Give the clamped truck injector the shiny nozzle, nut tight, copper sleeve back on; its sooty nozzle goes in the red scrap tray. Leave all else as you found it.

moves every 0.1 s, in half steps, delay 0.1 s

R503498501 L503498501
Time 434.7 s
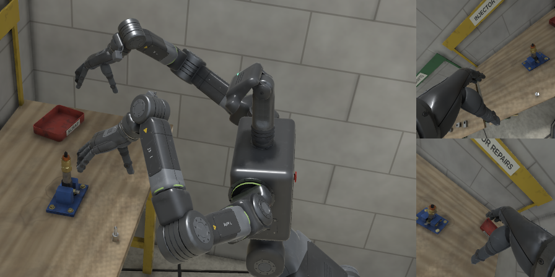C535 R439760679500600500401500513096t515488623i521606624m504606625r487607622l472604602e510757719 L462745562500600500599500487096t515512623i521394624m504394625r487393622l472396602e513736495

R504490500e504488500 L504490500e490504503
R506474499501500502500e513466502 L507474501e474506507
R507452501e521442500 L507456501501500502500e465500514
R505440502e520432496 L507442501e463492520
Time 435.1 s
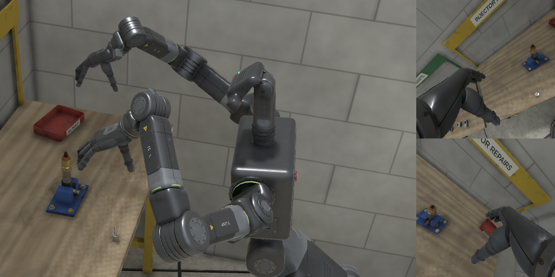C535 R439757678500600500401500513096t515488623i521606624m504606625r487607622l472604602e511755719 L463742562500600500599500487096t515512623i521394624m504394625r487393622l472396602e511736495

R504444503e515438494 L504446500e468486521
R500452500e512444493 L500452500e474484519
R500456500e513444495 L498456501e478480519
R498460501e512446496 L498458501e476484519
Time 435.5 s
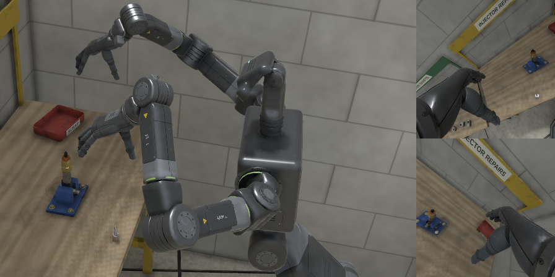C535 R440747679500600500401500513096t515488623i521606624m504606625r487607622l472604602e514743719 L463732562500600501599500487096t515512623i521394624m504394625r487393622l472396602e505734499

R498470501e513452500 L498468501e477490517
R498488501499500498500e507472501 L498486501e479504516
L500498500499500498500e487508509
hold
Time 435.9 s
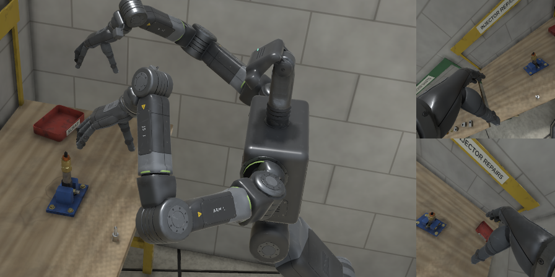C535 R439742679500600500401500513096t515488623i521606624m504606625r487607622l472604602e517733718 L462728562500600501599500487096t515512623i521394624m504394625r487393622l472396602e501732502

hold
hold
L505496502
B500500504
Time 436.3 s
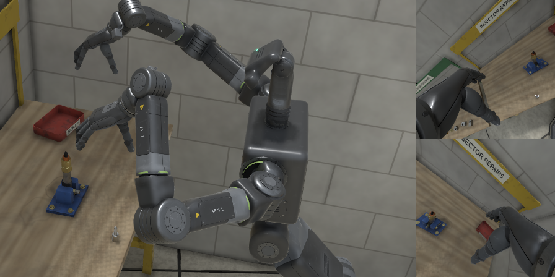C535 R439743679501600500401501513096t515488623i521606624m504606625r487607622l472604602e516734718 L462728562501600500599499487096t515512623i521394624m504394625r487393622l472396602e500733502

B501499514
B503497528
B505495542
B506494554
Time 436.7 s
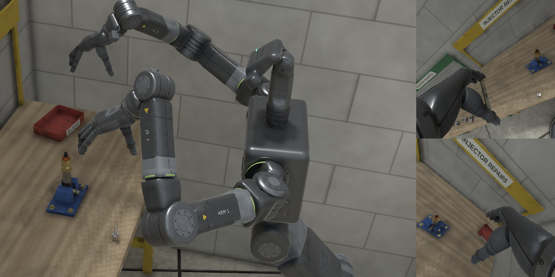C535 R435742672500600500400500508096t515488623i521606624m504606625r487607622l472604602e512734716 L465728557501600500600500492096t515512623i521394624m504394625r487393622l472396602e504733500

B507494564
B508493571
B509493574
B509493577
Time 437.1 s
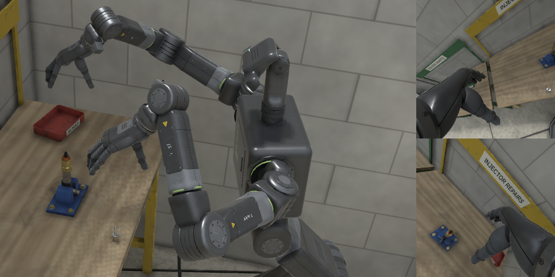C535 R422743648501600500401501489096t515488623i521606624m504606625r487607622l472604602e491734707 L473728540501600501599499511096t515512623i521394624m504394625r487393622l472396602e521733493

B508493575
B508493571
B507494564
B506495556
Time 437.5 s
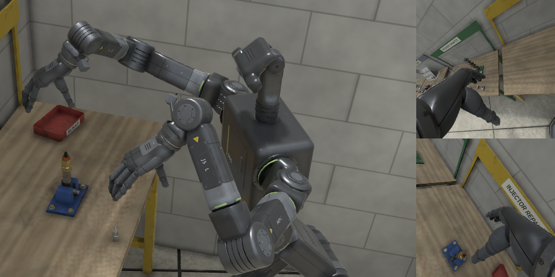C535 R414743617500600500405501468096t515488623i521606624m504606625r487607622l472604602e468733689 L487728523500600501595499532096t515512623i521394624m504394625r487393622l472396602e545733487

B505495545
B504496531
B502498516
hold
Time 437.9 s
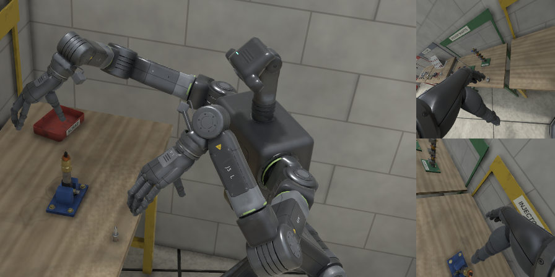C535 R412743600500600500410501457096t515488623i521606624m504606625r487607622l472604602e456733675 L496728515500600501590499543096t515512623i521394624m504394625r487393622l472396602e561733486

hold
hold
hold
hold
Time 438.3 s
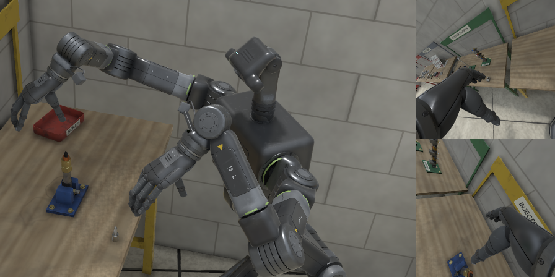C535 R413742600500600500410500457096t515488623i521606624m504606625r487607622l472604602e456733676 L497728515500600501590500543096t515512623i521394624m504394625r487393622l472396602e561733486

hold
Ri499500500m500493500r500499500
Ri497500500m500467494r500480501l501492504
Ri495500500m501445473r501448487l503463506
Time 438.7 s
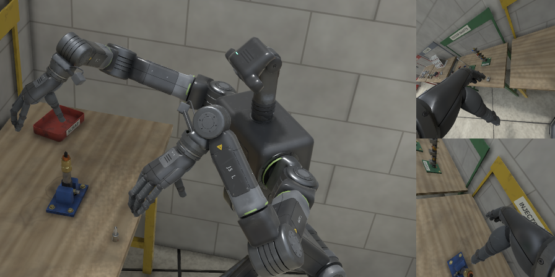C535 R413743600500600500410501457096t515488623i521606624m504602625r487605622l472604602e456733676 L496728515500600501590499543096t515512623i521394624m504394625r487393622l472396602e561733486

Ri495500500m502449457r502437457l507439486
Rm502472461r502458447l506447460
Rr502486461l505473456
Rm500497492r501499487l501496474
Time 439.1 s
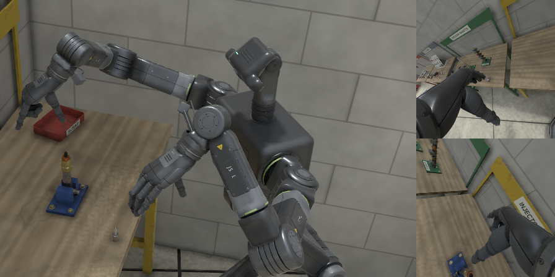C535 R413743600500600500410500457072t515488623i515605624m506544582r489540575l479539579e456733676 L496728515500600501590499543096t515512623i521394624m504394625r487393622l472396602e561733486

Rm500500494r500500498l500500491
Rr500500498
Rl500500498
hold
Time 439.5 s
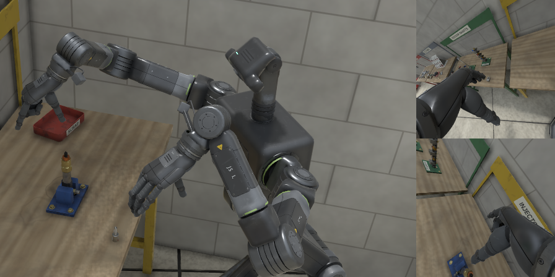C535 R413743600500600500410500457072t515488623i515605624m506544574r490540568l479538563e456733676 L496728515500600501590499543096t515512623i521394624m504394625r487393622l472396602e561733486

Rr500500498l500500498
R502500504t500503501i500492502l500501498
R505510513t500508502i500486502
R508524528500502500500t500511501i500484497
R514548551t500512500i500488493
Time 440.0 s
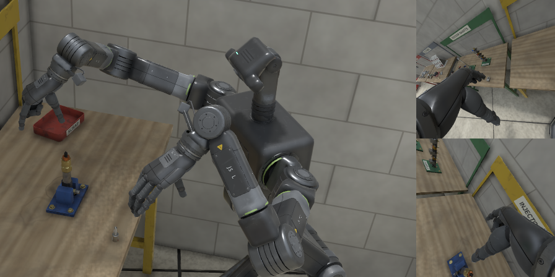C535 R413744601500600500410500457061t515493624i515594626m506544574r490540566l478539560e456734676 L496728515500600501590499543096t515512623i521394624m504394625r487393622l472396602e561733486

R517568570500504500500t500509498i500490486
R520584584500504500500t500509493i501489486
R521586586500504500500t500512486i501490490
R521588586500504500500t500511485i501490496
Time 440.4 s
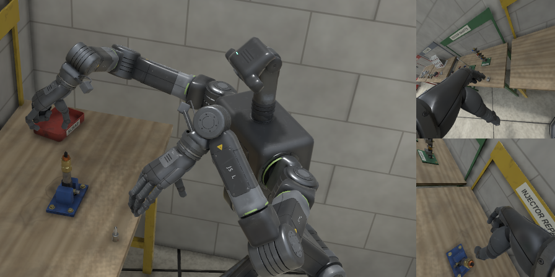C535 R416757614500600500409500459039t516507621i516578610m506544574r490540566l478539560e458742690 L496728515500600501590499543096t515512623i521394624m504394625r487393622l472396602e561733486

R521588582500504500500t501511489i501494499
R520584575500504500500t501510495i501495500
R518576567500504500500t501510498i500495500
R514568556t500505499i500497499r500501500
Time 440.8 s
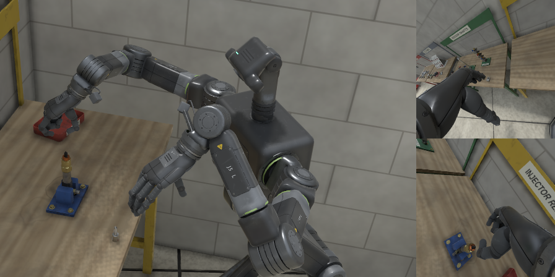C535 R419774629500600500408500461020t517521607i517570608m506544574r490540566l478539560e466751708 L496728515500600501590499543096t515512623i521394624m504394625r487393622l472396602e561733486

R511558542499502498500t501508497i502489495m500500498r500501498l500500498
R508538523t500498500i500499500m500500501r500501500l501500500
R503520510t501501500m500500501r500500501
Rt500502499i500498500m500500501r500500501l501500500
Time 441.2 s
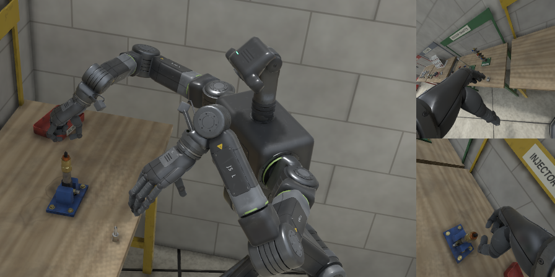C535 R421784637500600500407500462012t517526606i518564606m506543574r490541565l479539559e472754717 L496728516500600501590499543096t515512623i521394624m504394625r487393622l472396602e561733486

Rt501513495i502488494m500500497r500500497l500500497
Rt500501500i500499500m501500500r499500500l500499500
Rt500497502i499506502m500500501r500500501l500500501
hold
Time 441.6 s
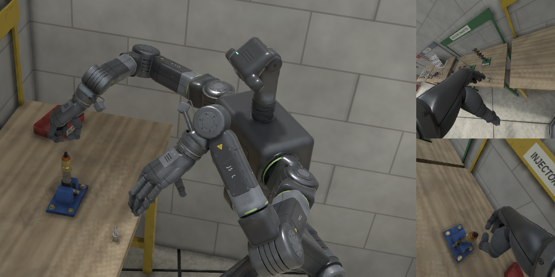C535 R421785636500600500407500462004t518532604i518560605m507543573r490540565l479539559e473755717 L496728515500600501590499543096t515512623i521394624m504394625r487393622l472396602e561733486

hold
hold
R504496500
hold
hold
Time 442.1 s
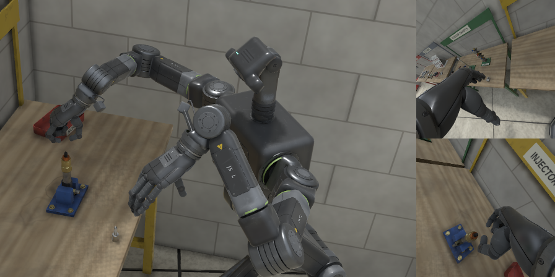C535 R421785636500600500407500462012t517528606i517566607m506543574r490540566l479539560e473755717 L496728515500600501590499543096t515512623i521394624m504394625r487393622l472396602e561733486

hold
R502502499501522502500
R502510499501548502500
R504524498500578500500
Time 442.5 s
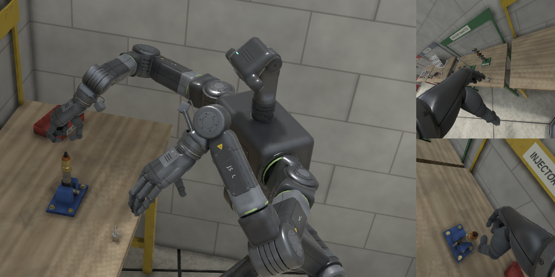C535 R421785637500600500406500466012t517528606i517566607m506543574r490540566l479539560e472755717 L496728515500600501590499543096t515512623i521394624m504394625r487393622l472396602e561733486

R503534501500600500500
R502538499500610500500e448510419
R502538499500614500500e448494412
R502534499502610499500e455472415
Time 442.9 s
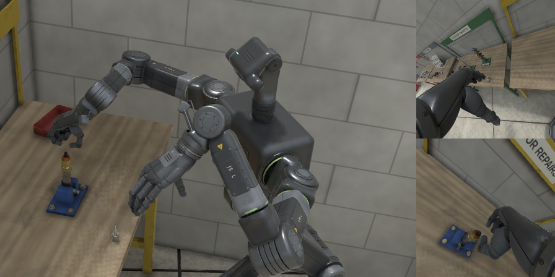C535 R422791637500600499403500524012t517528606i517566607m506543574r490540566l479539560e465756707 L496728515500600501590500543096t515512623i521394624m504394625r487393622l472396602e561733486

R503530501503596501500e465458426
R504520503503566501500e479464452
R504512503501534502500e490476473
R504504503500512500500
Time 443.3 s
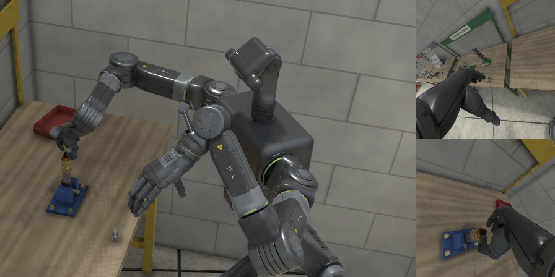C535 R422797636500600500435500576012t517528606i517566607m506543574r490540566l479539560e458751693 L496728515500600501590499543096t515512623i521394624m504394625r487393622l472396602e561733486

hold
hold
hold
hold
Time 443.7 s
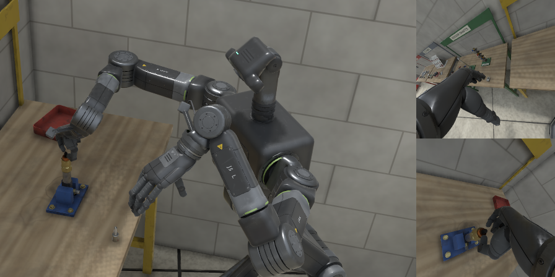C535 R422798637500600500439500580012t517528606i517566607m506543574r490540566l479539560e458749692 L497728515500600501590500543096t515512623i521394624m504394625r487393622l472396602e561733486

hold
R503500501e500492500
R503504501e501490502
R503508501e501492502
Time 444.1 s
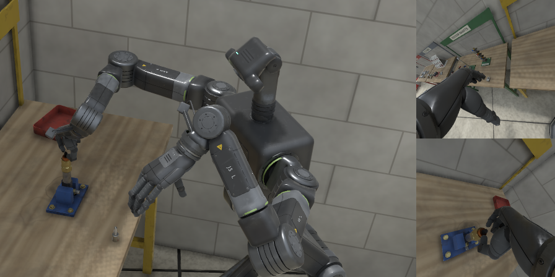C535 R422798636500600500439500579012t517528606i517566607m506543574r490540566l479539560e458749692 L496728515500600501590499543096t515512623i521394624m504394625r487393622l472396602e561733486

R502510499e500498500
R503510501e500500500
R501510502
R501510502
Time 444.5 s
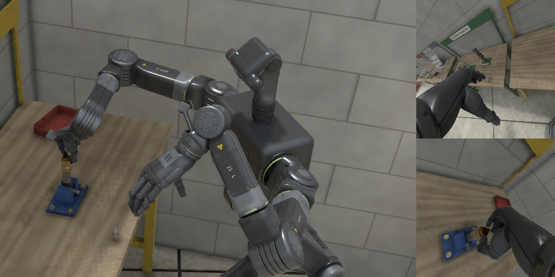C535 R422800636500600500439500579012t517528606i517566607m506543574r490540566l479539560e458748692 L496728515500600501590499543096t515512623i521394624m504394625r487393622l472396602e561733486

R503512501e500498500
R503510501e500496500
R501496502e500502500
hold
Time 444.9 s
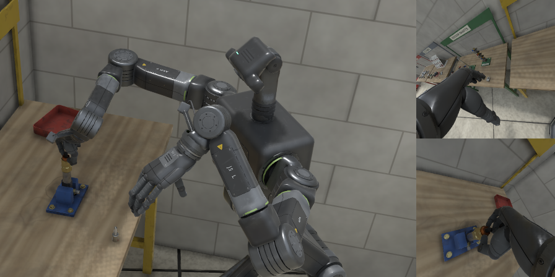C535 R422802636499600500439500579012t517528605i517567607m506543574r490540566l479539560e458748692 L497728515500600501590499543096t515512623i521394624m504394625r487393622l472396602e561733486

R501496502
hold
hold
hold
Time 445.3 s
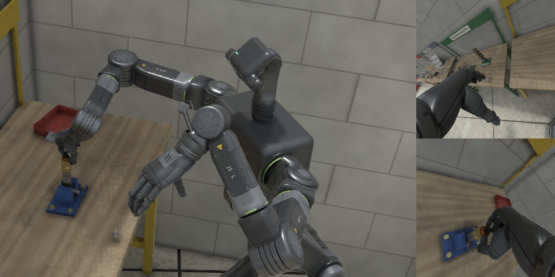C535 R422801636500600500439500579012t517528606i517567607m506543574r490540566l479539560e458749692 L496728515500600501590499543096t515512623i521394624m504394625r487393622l472396602e561733486

Rt500504500i500497500
Rt500505500i500495500
Ri500498500
Rt500498500i500499500
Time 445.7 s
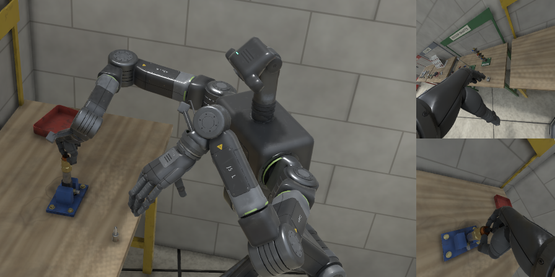C535 R422801636500600500439500579009t517530606i517566608m506543574r490540566l479539560e458749692 L496728515500600501590499543096t515512623i521394624m504394625r487393622l472396602e561733486

Rt500500499i500497498m500500499r500500499l500500499
Rt501503498i501494497m500500497r500500497l500500497
Rt501505498
Rm500500497r500500497l501500497
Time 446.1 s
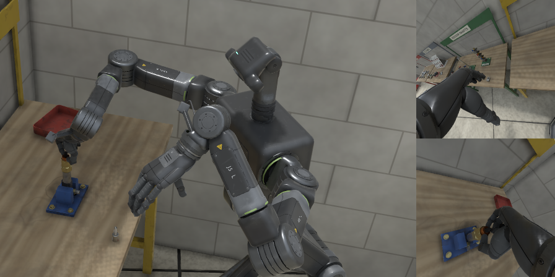C535 R422802637500600500439500579009t518531606i517565608m506543571r490540563l479539557e458749692 L496728515500600501590499543096t515512623i521394624m504394625r487393622l472396602e561733486

Rt500505499i501493498m500500497r500500497l501501498
Rm500500497l501501498
Rm500500497r500500497l500500498
Ri501493497m500500497l500500498
R502490499t501505498m500500497r500500497l500500498
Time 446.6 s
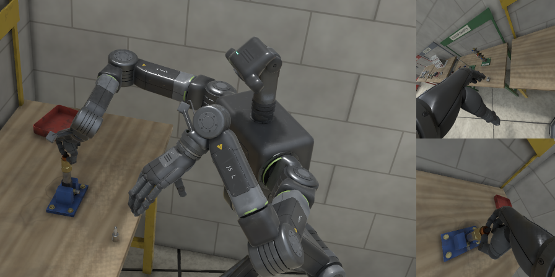C535 R422801637500600500439500579008t517531606i517565608m506543568r490540560l479540555e458748692 L496728515500600501590499543096t515512623i521394624m504394625r487393622l472396602e561733486

R502478499e502474499
R502456499m500500497r499501498l500501498e504450500
R503436501t501506498i501494498m500501498e508434498 Le500500500
R506430506e514430504
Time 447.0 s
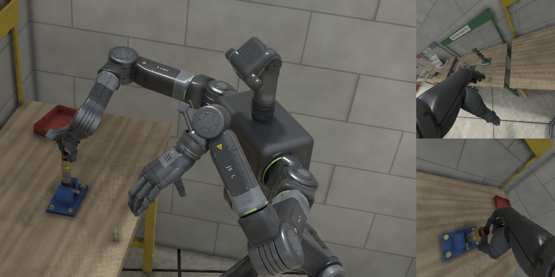C535 R422798636500600500439500579007t517531606i518563607m506543565r490541558l479540552e458744692 L496728515500600501590499543096t515512623i521394624m504394625r487393622l472396602e561732486

R509432513m500501499r500501499l500501499e518432508
R519468531500498500500e524450528
R530512547499496498500e526478545
R537560560499494498500r500502499e525512559
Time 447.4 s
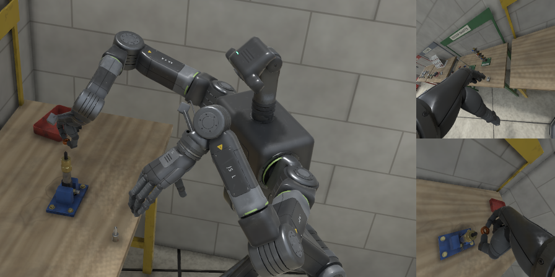C535 R423787639499600500439500579008t518531606i518563608m506545563r490542556l478542551e461732694 L496728515500600501590499543096t515512623i521394624m504394625r487393622l472396602e561733486

R538592563500494500500e520540559
R538612562502494499500e517552552
R537618557500494500500e518560550
R536618554500494500500
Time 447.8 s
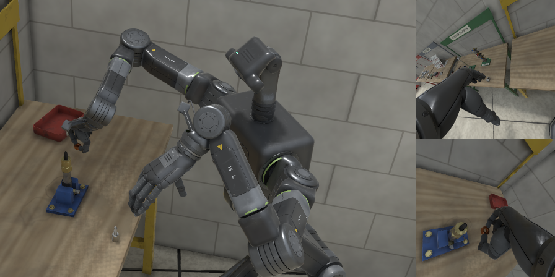C535 R430802650500600500436500577008t518531606i518563608m506545563r490543556l478542551e465737705 L496728515500600501590499543096t515512623i521394624m504394625r487393622l472396602e560733486

R535618552500494500500
R533614548
R529608541500496500500
R522598533500496500500e509550513
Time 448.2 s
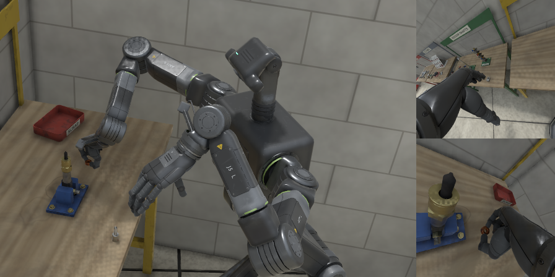C535 R436825660500600500433500574008t518531606i518563608m506545563r490543556l478542551e469748712 L496728515500600501590499543096t515512623i521394624m504394625r487393622l472396602e560733487

R517586527
R511560517
R506532506
hold
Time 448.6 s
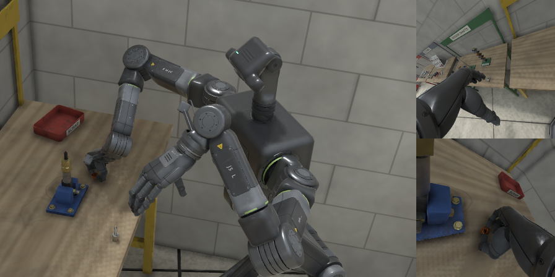C535 R440842665501600500432500573008t518531606i518563608m506545563r490543556l478542551e470755714 L496728516500600501590500543096t515512623i521394624m504394625r487393622l472396602e561733486

R500500500
hold
hold
R500500500500502500500t500504498i501496499
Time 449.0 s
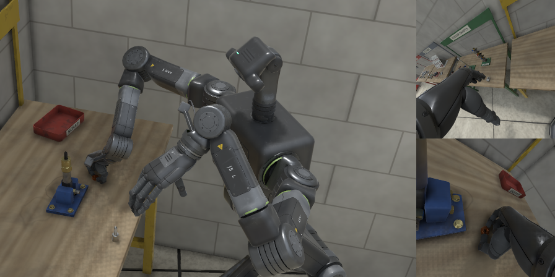C535 R440843666500600500432500573008t518531606i518563607m506545563r490543556l478542551e470756714 L497728515500600501590500543096t515512623i521394624m504394625r487393622l472396602e561733486

R500500500500504500500t500501500i500499500
Rt500499500i500501500
Rt500499500i500502500
Rt500498500i500502500
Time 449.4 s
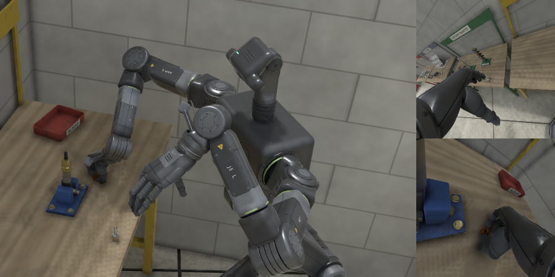C535 R440843666500600500433500574009t518530606i518564607m506545563r490543556l478542551e469756713 L497728515500600501590500543096t515512623i521394624m504394625r487393622l472396602e561733486

R502496499t500497500i499503500
R502484499500498500500t500492500i499507500m500499503r500499502l500499501
R502470499500496500500t499492500i499508500m500500506r500496504l501497503
R500454500t499495500i499504500m500500506r500499505l500499504
R500446500t499499500m500500506r500499503l500499503
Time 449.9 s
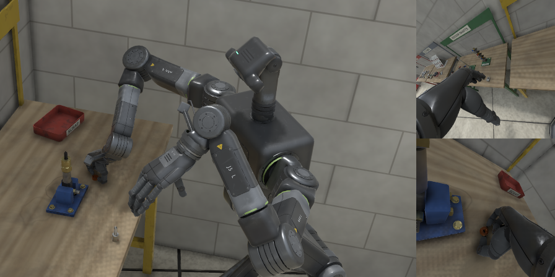C535 R440841665500600500432500573019t517523606i517571607m506544566r490542557l478541552e470755714 L496728515500600501590499543096t515512623i521394624m504394625r487393622l472396602e561733486

R502454499m500499505r500501505l500501504
R502468499t500501500m500499504l501499504
Rm500500503l501499504
Rr500500502
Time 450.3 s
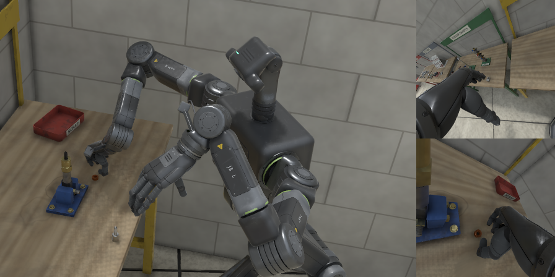C535 R440833665500600500432500573021t517522606i517572607m506543573r490541563l478540557e472753717 L497728515500600501590500543096t515512623i521394624m504394625r487393622l472396602e561733486

hold
Rr500499501
Rr500499501
Rt500499502i500501503m500500501
Rt501495509i500508511m499501512
Rt502483516i501521517m499514534
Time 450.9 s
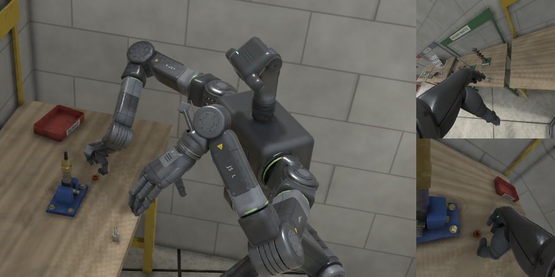C535 R440832665500600500432500573021t517522608i516573609m506544575r490540566l479539559e472753717 L496728515500600501590499543096t515512623i521394624m504394625r487393622l472396602e561733486

Rt499472515i505528513m499544547
Rt500472508i506520506m501557537
Rt498482501i503511500m501546516
Rt498493498i503505499m501525501
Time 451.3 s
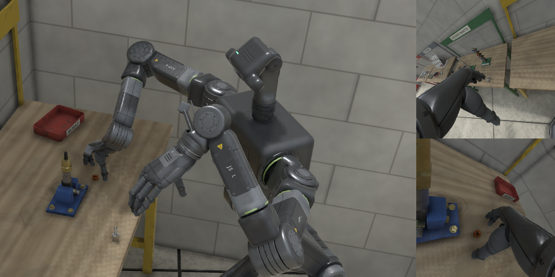C535 R440833665500600500432500573090t517492624i521602625m505591626r490540566l479539559e472753717 L496728515500600501590499543096t515512623i521394624m504394625r487393622l472396602e561733486

hold
hold
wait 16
R500494500500502500500t500502501i500499500m500499500
R500476500500512500500t500512502i500494501m500493500
